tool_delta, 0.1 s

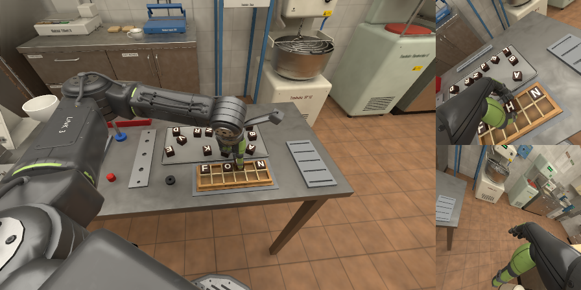R 533 137 67, 0 100 0, 45 0 89, 96, tips 15 -12 123, 21 106 124, 4 106 125, -13 107 122, -28 104 102. L 63 432 345, 16 96 -23, 4 -24 -97, 25, tips 16 -25 125, 24 -65 126, 6 -65 126, -10 -43 57, -22 -41 52. Base. Head 27 47. Camera 485, 0 73 69, 100 0 0

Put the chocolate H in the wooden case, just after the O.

R500500500500500500500 L497496504500500500485t501491498i499504499m500504499r500500500l500500500 B500500500
